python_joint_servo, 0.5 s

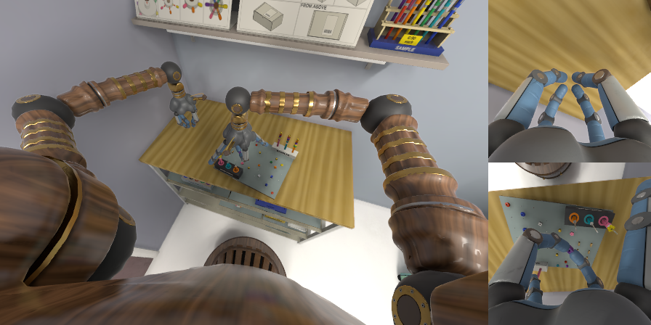R joints 13 83 -93 108 82 -89 62, 530 118 1007, 0 0 -100, 84 55 0, 8, tips 0 -14 163, 137 0 165, 0 14 162, -132 0 169. L joints 61 84 -98 89 84 -82 101, 715 445 961, 0 0 -100, -32 -95 0, 19, tips 0 20 179, 20 0 179, 0 -19 179, -19 0 179. Torso joints 383. Base. Camera 106 17 1614, 53 10 -84, 19 -98 0
right.servo_j([0.224, 1.453, -1.630, 1.884, 1.437, -1.549, 1.082])
right.gripper.move(0.008)
right.move_thumb(0.000, -0.014, 0.163)
right.move_index(0.137, 0.000, 0.165)
right.move_middle(0.000, 0.014, 0.162)
right.move_ring(-0.132, 0.000, 0.169)
left.servo_j([1.058, 1.472, -1.713, 1.560, 1.472, -1.425, 1.765])
left.gripper.move(0.019)
left.move_thumb(0.000, 0.020, 0.179)
left.move_index(0.020, 0.000, 0.179)
left.move_middle(0.000, -0.019, 0.179)
left.move_ring(-0.019, 0.000, 0.179)
torso.move(0.383)
base.move(0.000, 0.000, 0.000)

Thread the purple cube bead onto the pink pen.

right.servo_j([0.039, 1.428, -1.576, 1.710, 1.422, -1.582, 1.803])
right.gripper.move(0.004)
right.move_thumb(0.000, -0.012, 0.161)
right.move_index(0.138, 0.000, 0.165)
right.move_middle(0.000, 0.011, 0.160)
right.move_ring(-0.138, 0.000, 0.164)
left.servo_j([1.058, 1.474, -1.711, 1.562, 1.473, -1.426, 1.767])
left.move_ring(-0.020, 0.000, 0.179)
torso.move(0.382)
